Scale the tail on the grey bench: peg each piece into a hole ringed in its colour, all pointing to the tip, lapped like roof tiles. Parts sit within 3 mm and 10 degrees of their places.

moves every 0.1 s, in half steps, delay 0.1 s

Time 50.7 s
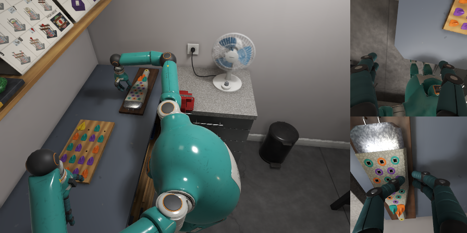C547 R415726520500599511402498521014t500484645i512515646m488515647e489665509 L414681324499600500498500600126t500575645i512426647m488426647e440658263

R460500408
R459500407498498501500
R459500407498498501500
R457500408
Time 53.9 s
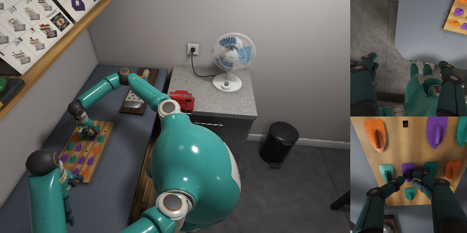C547 R380741442500599510401499515014t500484645i512515646m488515647e435674485 L414681324499600500498500600126t500575645i512426647m488426647e440658263

hold
Rt500503500i500497500m500494499
Rt500504500i500496500
Rt500504500i500496500m500494499
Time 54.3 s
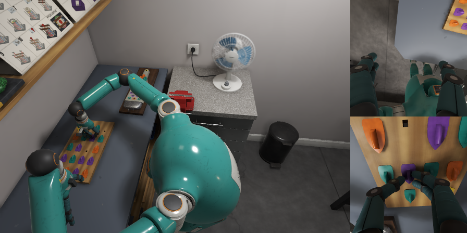C547 R380741442500599510401499515011t500485645i512513646m488513647e435674485 L414681324499600500498500600126t500575645i512426647m488426647e440658263

Rt500504500i500496500m500495500
Rt500504500i500496500m500496500
Rt500504500i500495500m500496500
Rt500501499i500499499m500499499
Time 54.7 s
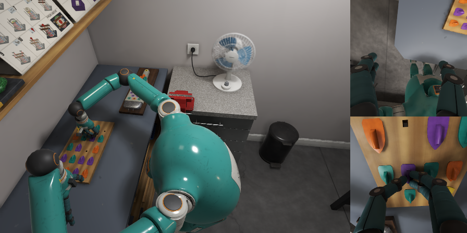C547 R380741442500599510401499515003t500489645i512510647m488508647e435674485 L414681324499600500498500600126t500575645i512426647m488426647e440658263

Rt500504498i500497498m500497498
hold
Rt500505498i500496499m500496499
hold
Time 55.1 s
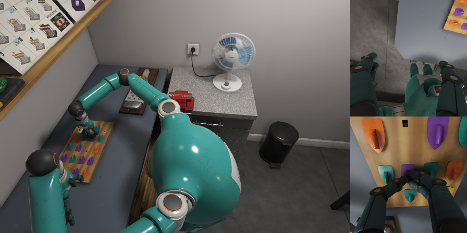C547 R380741442500599510401499515002t500489645i512509646m488507646e435674485 L414681324499600500498500600126t500575645i512426647m488426647e440658263

hold
R500492500
R500482500
R501466502
